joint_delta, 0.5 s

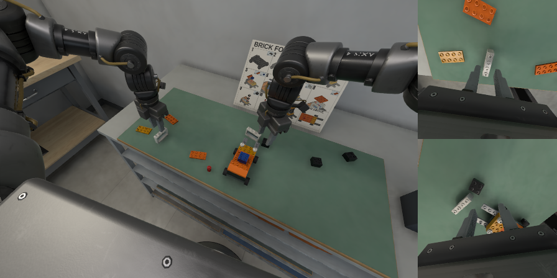R joints 103 2 -111 81 -71 17 41, 553 -39 109, -1 0 -100, -79 -62 0, 46. L joints 111 48 -124 111 -69 7 -45, 480 362 95, -1 0 -100, -25 -97 0, 29. Torso joints 774. Base. Head 19 52. Camera 122 25 583, 59 20 -78, 33 -94 0

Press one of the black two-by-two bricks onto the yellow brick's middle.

R491494469443518517668500 L499499500499501499500500 T501
